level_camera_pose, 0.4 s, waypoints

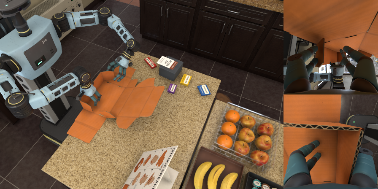R -304 997 709, 3 100 -1, -91 3 41, 52, tips 18 -35 131, 19 33 131, -19 34 131, -19 -34 131. L -186 959 863, -57 62 -53, 64 -6 -76, 62, tips 19 39 131, 19 -39 132, -19 -42 131, -19 39 131. Base. Camera 1883, -1 80 60, 100 1 0
R424749427503600499409503541052t500500500i500500500m500500500r500500500 L454740466443562447564494424062t500500500i500500500m500500500r500500500 B500500500

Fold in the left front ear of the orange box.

R424751427500600500409500541058t500495500r500501501 L447739451448565444565487425061i500501500m500505500
